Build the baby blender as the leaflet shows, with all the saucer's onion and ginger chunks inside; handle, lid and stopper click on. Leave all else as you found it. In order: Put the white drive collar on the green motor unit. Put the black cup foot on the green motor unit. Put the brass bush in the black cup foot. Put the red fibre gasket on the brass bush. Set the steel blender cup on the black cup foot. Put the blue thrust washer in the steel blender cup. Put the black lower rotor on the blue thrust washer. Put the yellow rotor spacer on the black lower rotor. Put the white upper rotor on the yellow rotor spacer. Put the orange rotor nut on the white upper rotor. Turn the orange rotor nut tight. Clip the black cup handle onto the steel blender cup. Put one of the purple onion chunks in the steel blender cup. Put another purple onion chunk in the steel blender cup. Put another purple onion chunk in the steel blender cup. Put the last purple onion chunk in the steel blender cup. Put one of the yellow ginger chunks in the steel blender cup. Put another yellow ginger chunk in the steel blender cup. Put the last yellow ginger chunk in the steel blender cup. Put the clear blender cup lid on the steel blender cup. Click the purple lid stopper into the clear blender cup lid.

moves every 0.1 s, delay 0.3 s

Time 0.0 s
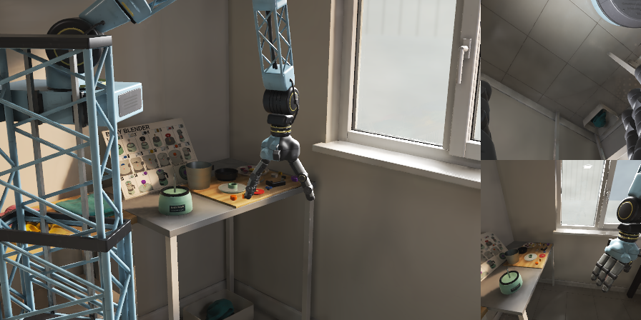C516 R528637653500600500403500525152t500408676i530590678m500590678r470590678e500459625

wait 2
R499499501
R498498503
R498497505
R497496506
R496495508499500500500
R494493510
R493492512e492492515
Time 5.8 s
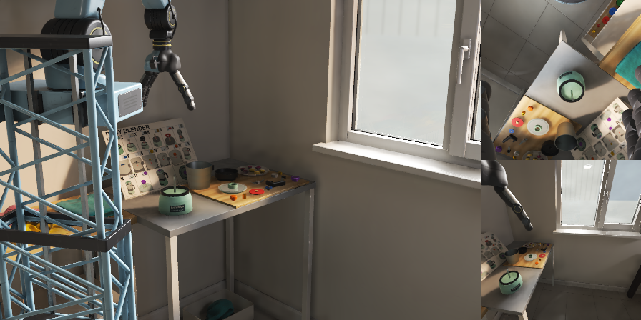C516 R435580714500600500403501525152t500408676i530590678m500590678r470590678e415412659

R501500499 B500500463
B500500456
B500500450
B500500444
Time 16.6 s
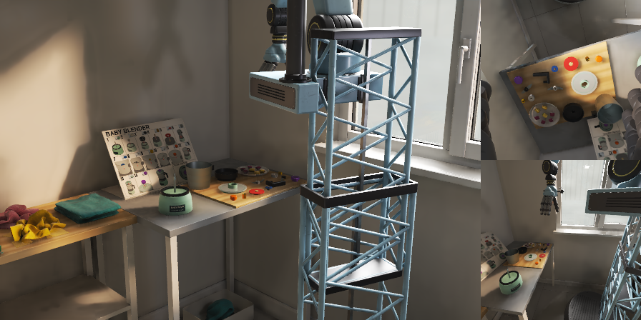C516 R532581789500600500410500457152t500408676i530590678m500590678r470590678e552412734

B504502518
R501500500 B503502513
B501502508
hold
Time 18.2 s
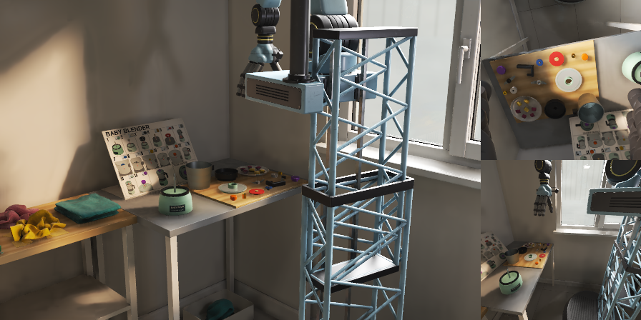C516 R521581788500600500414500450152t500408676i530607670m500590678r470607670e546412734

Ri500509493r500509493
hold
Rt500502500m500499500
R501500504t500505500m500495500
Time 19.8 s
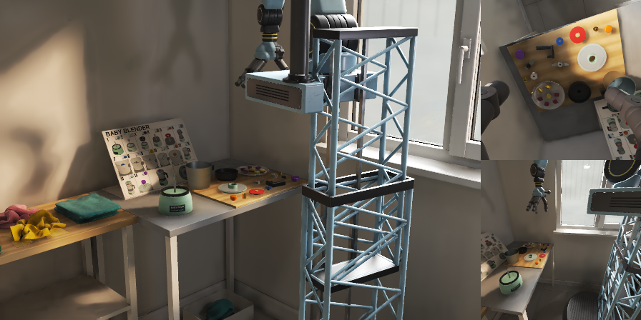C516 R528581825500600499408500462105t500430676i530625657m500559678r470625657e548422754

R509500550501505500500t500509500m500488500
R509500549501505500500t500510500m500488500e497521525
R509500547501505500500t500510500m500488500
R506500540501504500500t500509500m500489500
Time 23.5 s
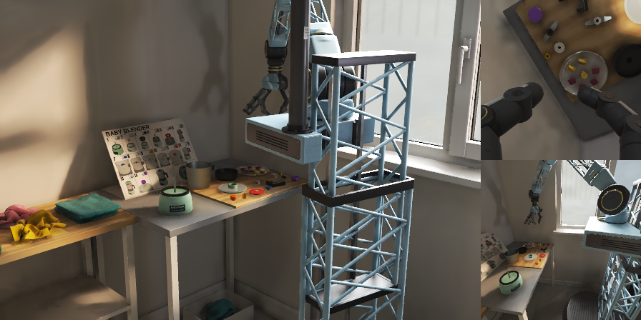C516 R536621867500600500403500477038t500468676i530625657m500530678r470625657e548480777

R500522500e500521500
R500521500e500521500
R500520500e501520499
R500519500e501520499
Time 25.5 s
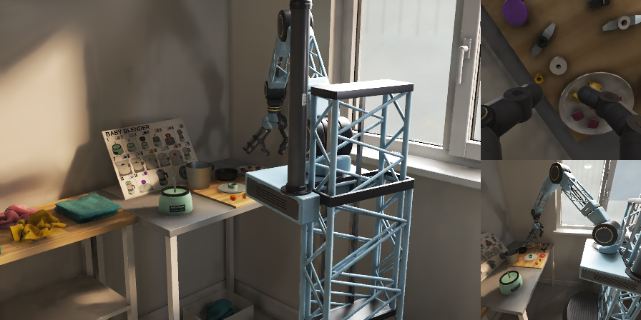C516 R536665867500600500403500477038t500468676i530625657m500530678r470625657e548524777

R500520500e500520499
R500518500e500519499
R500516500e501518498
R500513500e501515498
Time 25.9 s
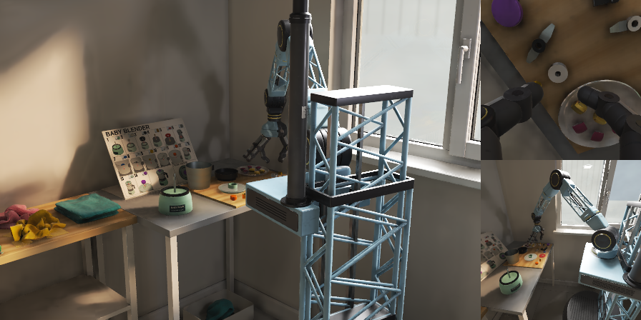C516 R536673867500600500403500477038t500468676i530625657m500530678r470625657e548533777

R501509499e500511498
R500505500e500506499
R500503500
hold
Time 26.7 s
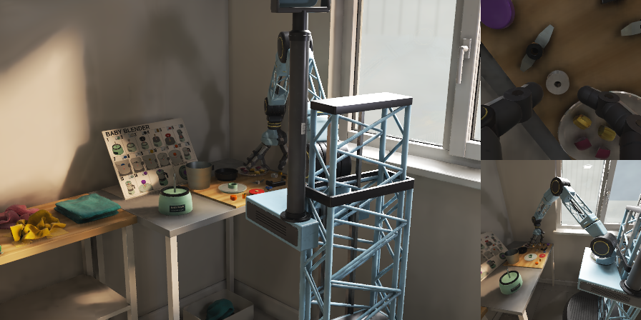C516 R536680867500600500403500477038t500468676i530625657m500530678r470625657e549540777

R502514502
R501516501
R501513501
R500509500
hold
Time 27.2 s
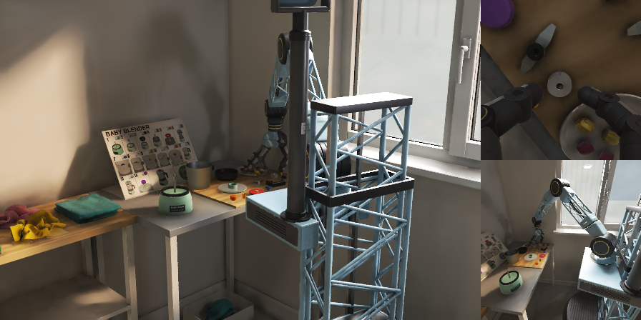C516 R536684868500600500403500477038t500468676i530625657m500530678r470625657e549542779

hold
R500501500
hold
Rt500503500m500497500
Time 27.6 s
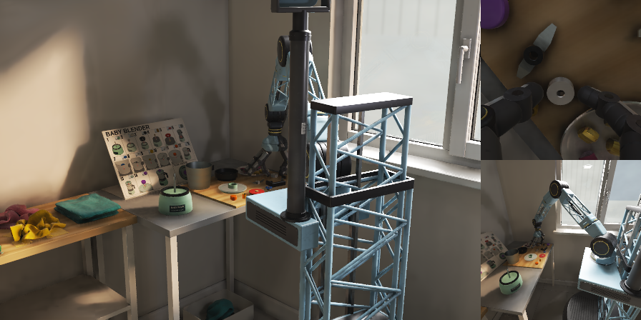C516 R536687868500600500403500477038t500468676i530625657m500530678r470625657e548543780

Rt500507500m500494500
Rt500510500m500490500
Rt500502500m500499500
Rt500504499i500497503m500494499r500497503
Ri500494505m500495498r500494505
Rt500505499i500492506r500492506
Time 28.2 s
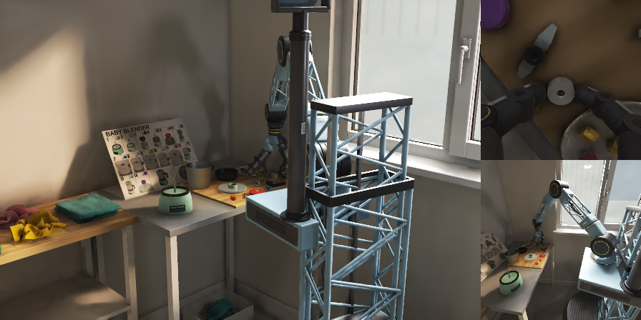C516 R537687868500600500403500477027t500473676i530625657m500524678r470625657e548543780

Ri500493506r500493506
Ri500492506r500492506
Ri500492506r500492506
Ri500496503r500496503
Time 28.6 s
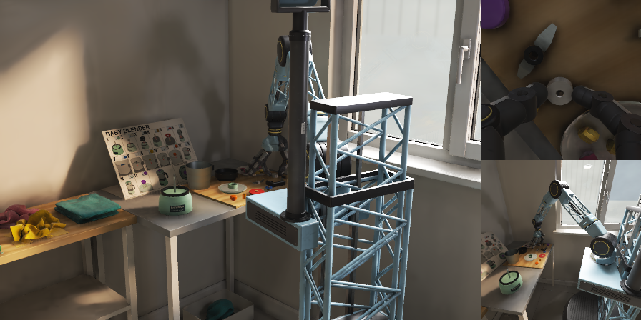C516 R537687868500600500403500477026t500473676i530618663m500522677r470618663e548543780

R500498500500500500500i500497502r500497502
R500491500
R499483499
R498477498
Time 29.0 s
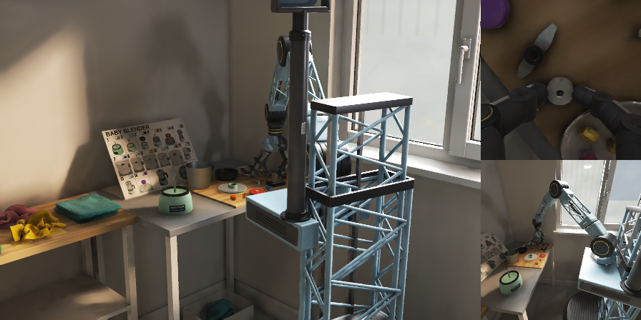C516 R537687868500600500403500477026t500474676i530611668m500523677r470611668e548543780

R492475492
R482476482i500499500m500495499r500499500
R470478471
R461480463i500498501r500498501
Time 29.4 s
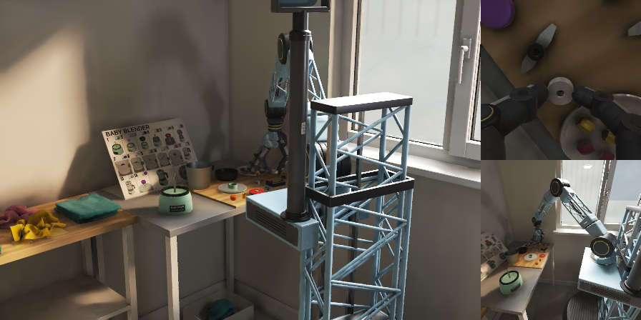C516 R535678867500600500403500477026t500474676i530609669m500523677r470609669e549538775

R456481458i500497502r500497502
R455482456
R455483456499501500500
R455484457e482483468
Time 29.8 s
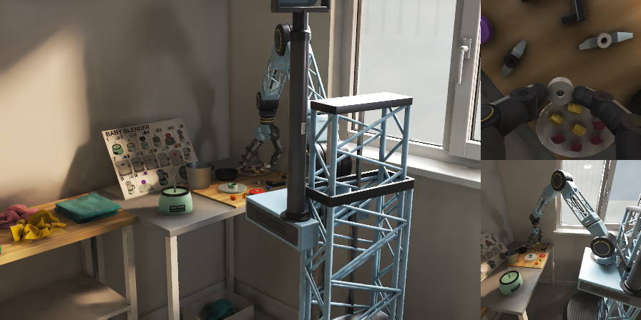C516 R520669852500600501403500477026t500474676i530607670m500523678r470607670e543529763

R454485457
R454485456500500500500
R455486456
R454486456
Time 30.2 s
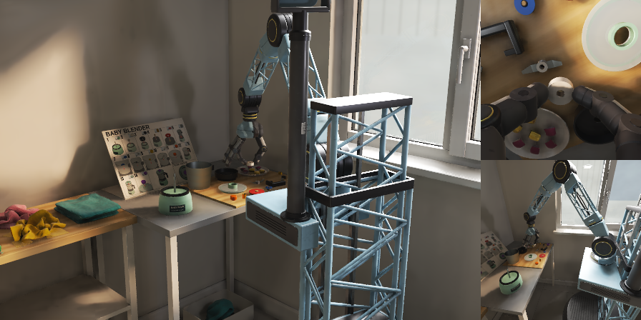C516 R500662833500600500403500477026t500474676i530605671m500523678r470605671e536521749

R454486456499501500500
R455486456
R455486456
R453487456
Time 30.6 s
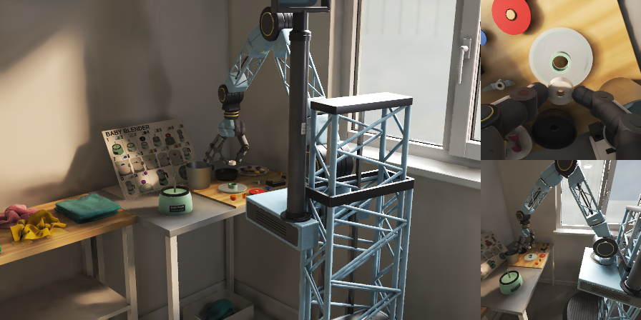C516 R481656814500600501402501478026t500474676i530605671m500523678r470605671e531516737

R453487456
R454487456
R454488456500501500500
R454490455
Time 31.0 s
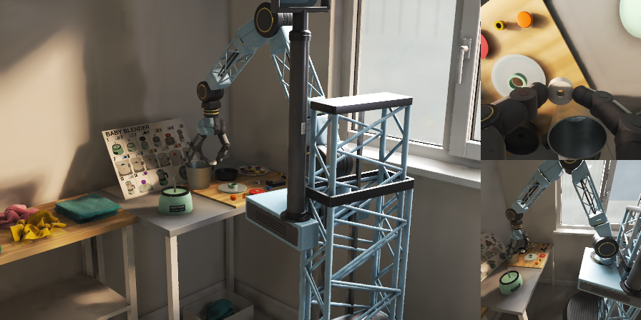C516 R461650795501600501402501479026t500474676i530605671m500523678r470605671e527514728

R457492458
R462495464
R472500473e487503491
R484505483e489503495
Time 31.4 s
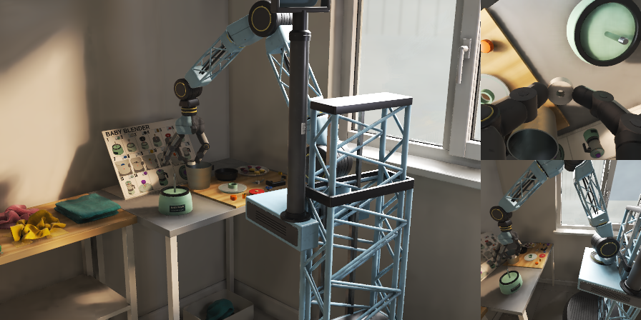C516 R444646778501600501402501480026t500474676i530605671m500523678r470605671e521513721

R492505493
R498503499
hold
hold
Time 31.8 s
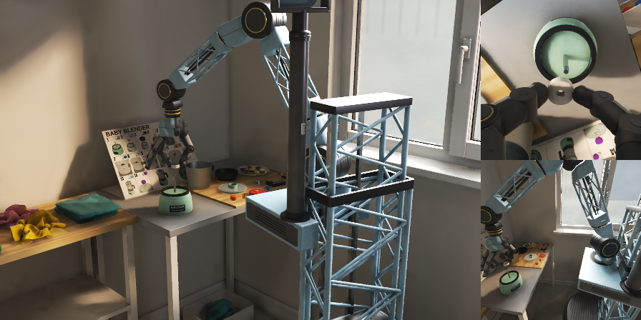C516 R434647768501600501402501479026t500474676i530605671m500523678r470605671e517514719

hold
R501504496
R501508492
R501510492
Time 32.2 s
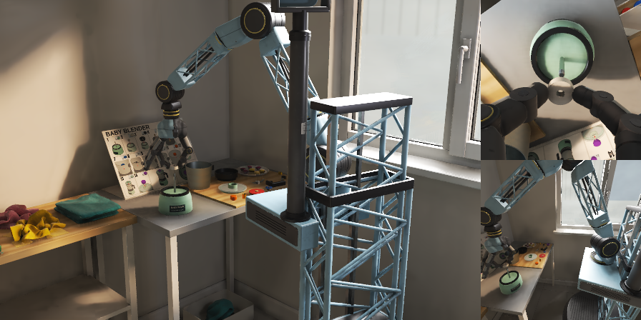C516 R434647768501600500402501479026t500474676i530605671m500523678r470605671e517515719

R501511495
R501514498
R500517499
R500525500
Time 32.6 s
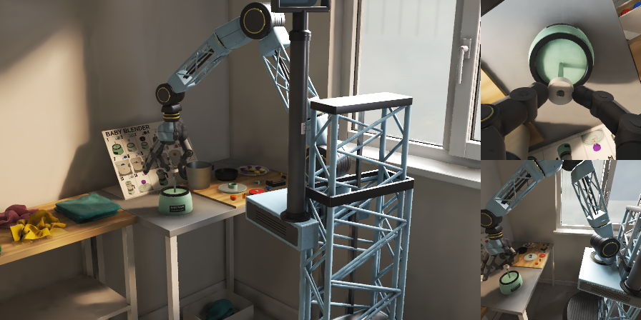C516 R434651766501600500402501480026t500474676i530605671m500523678r470605671e516515719

R501531500
R501532500
R500527500
R500519500
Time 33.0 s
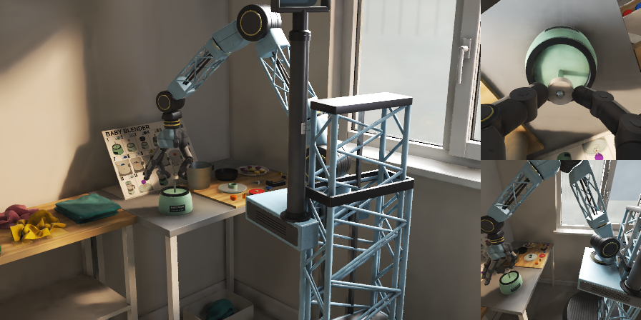C516 R434661765501600500402501480026t500474676i530605671m500523678r470605671e511518722

R500512500
hold
R501501500
hold
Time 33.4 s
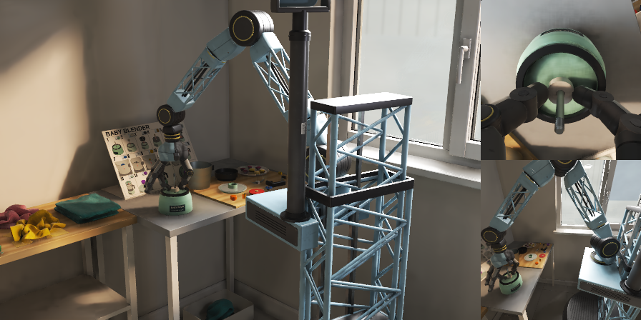C516 R434670765501600500402501480026t500474676i530605671m500523678r470605671e507521724

hold
R501500500
Rt500502499m500496499
Rt500501500m500499500
R500500500t500499500m500501500
hold
Rt500499500m500501500
Rt500499500m500501500
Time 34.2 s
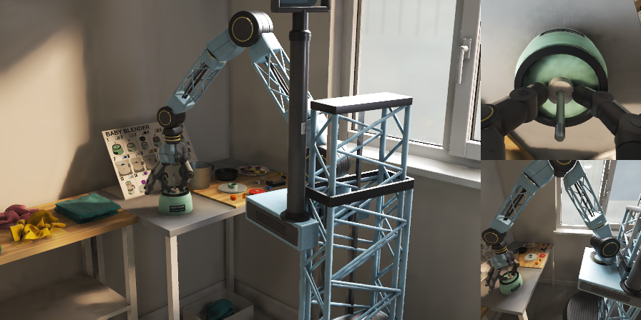C516 R434670765501600500402501480028t500473676i530605671m500525678r470605671e507521724

Rt500496500m500504500
Rt500495500m500505500
Rt500495500m500505500
Rt500496500m500504500
Rt500499500m500503500
hold
Rt500501500
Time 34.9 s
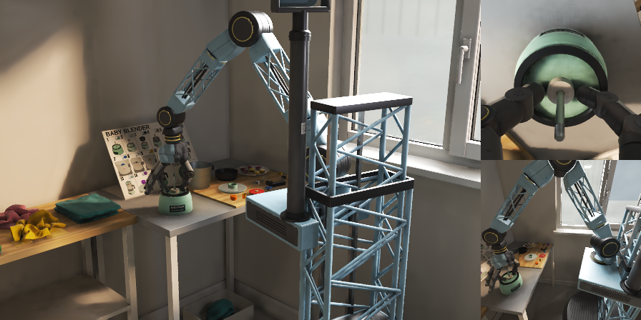C516 R434670765501600500402501480039t500468676i530605671m500530678r470605671e507521724

Ri500519486r500519486
Rt500504499i500516489m500495499r500516489
R500499500i500509493r500509493
R500493500t500493501i500501499m500506501r500501499
R500484500t500473502i500503498m500527503r500503498
R500474500t500461500i500506495m500540501r500506495
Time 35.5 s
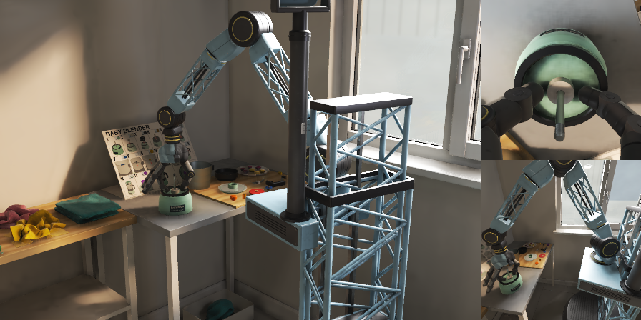C516 R434670765501600500402501480036t500469676i530620661m500529677r470620661e507521724

R500468500t500466499m500533499
R502473503i500503497r500503497
R504483508500501500500m500508499
R510492520500506500500
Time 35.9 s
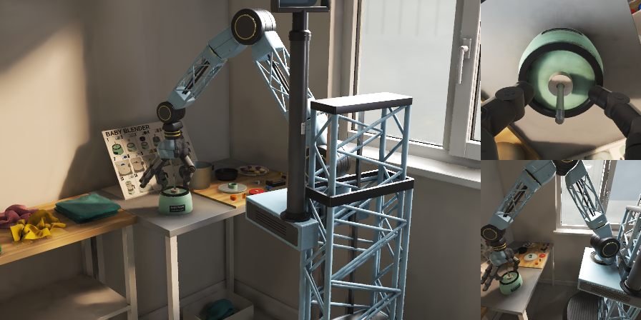C516 R434662765501600501402501479088t500444677i530622659m500556680r470622659e512518721

R516497533500511500500
R523499546499515500500
R527501556499517500500
R529501560500518500500t500499500e501507519
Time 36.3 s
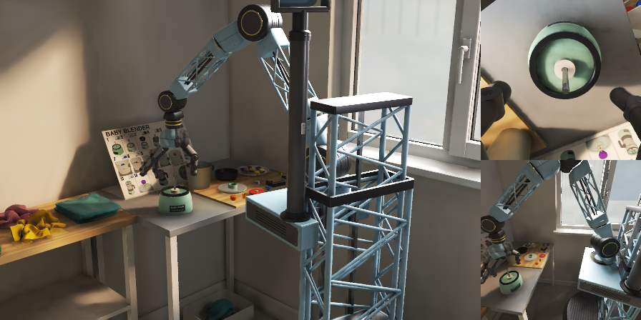C516 R437656771500600501401500485115t500430676i530624657m500569678r470624657e515516722

R530501559501518500500
R529501559501518500500
R530501560501518500500
R530502560500518500500
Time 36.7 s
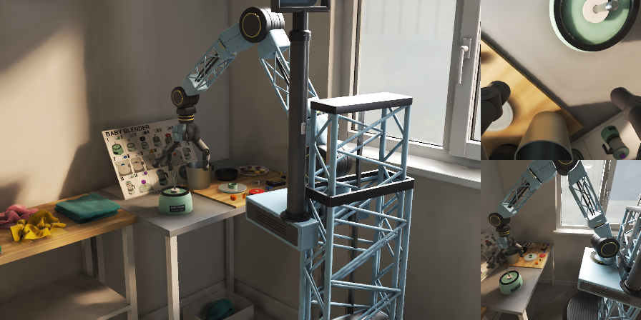C516 R450656798500600500401500513116t500429676i530624657m500569678r470624657e516519731

R530501559500518500500
R530501560501518500500
R530501560501518500500
R529501559501518500500
